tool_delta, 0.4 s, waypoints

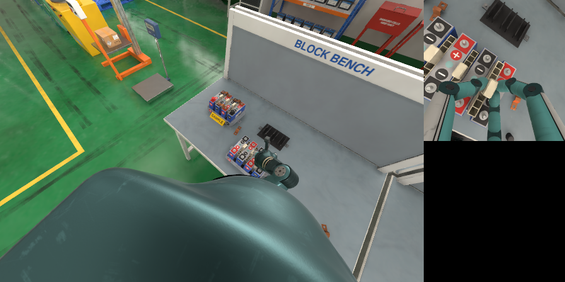R 269 669 275, 33 84 44, 78 2 -63, 11, tips 0 -20 151, 9 5 148, -9 5 148. Base. Camera 822, 0 87 49, 100 0 0

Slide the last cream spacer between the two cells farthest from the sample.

R483500524500500500489t500532479i491480488m506482492 B500500500
